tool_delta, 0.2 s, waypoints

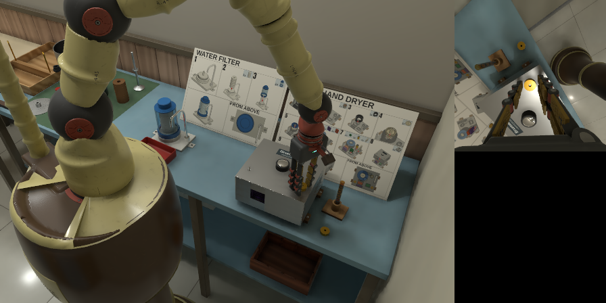R 206 818 765, 1 100 1, -86 1 -50, 36. Base. Camera 969, -1 67 74, 100 2 0

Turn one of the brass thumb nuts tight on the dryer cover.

R500500500500500445500 B500500500
